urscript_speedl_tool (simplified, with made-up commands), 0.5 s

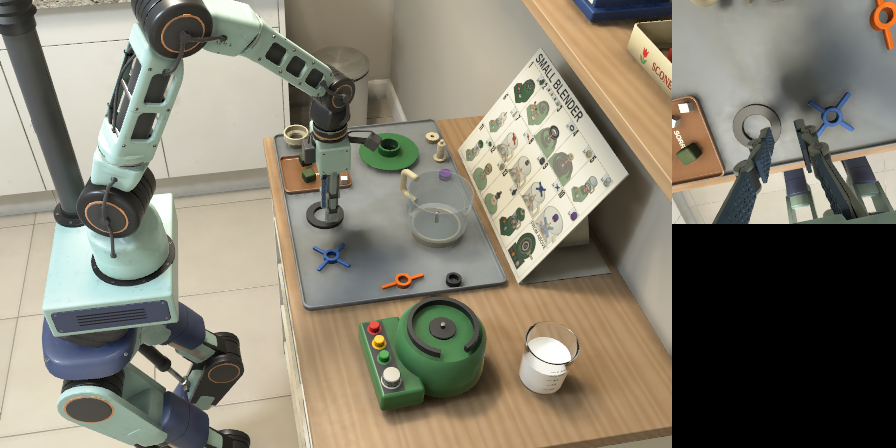R -9 1002 1083, -1 100 0, 22 0 -98, 31. Base. Camera 1080, 0 70 72, 100 0 0

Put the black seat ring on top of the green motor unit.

speedl(in_tool([-0.001, -0.026, 0.018, 0.00, 0.00, 0.00]), a=5)
rq_move(197)
set_base([0.000, 0.000, 0.000])
